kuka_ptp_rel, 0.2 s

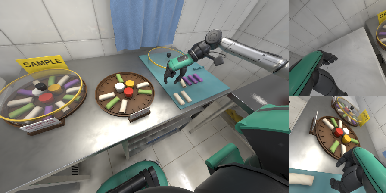R joints 87 93 -73 110 122 -69 -58, 438 -344 72, -1 0 -100, 36 93 0, 19, tips 15 23 124, 15 71 125, 7 43 74, -10 40 66, -21 39 59. L joints 120 109 -57 119 91 -102 27, 337 480 299, 0 0 -100, -94 -33 0, 96, tips 15 12 123, 21 -106 124, 4 -106 125, -13 -107 122, -28 -104 102. Torso joints 155. Base. Head -26 38. Camera 180 -38 388, 53 -34 -77, -43 -90 11

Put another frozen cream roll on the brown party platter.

R: PTP_REL {A1 -1.21, A2 -0.20, A3 0.34, A4 -9.27, A5 2.78, A6 -5.23, A7 -9.75}
R: GRIP(19.3)
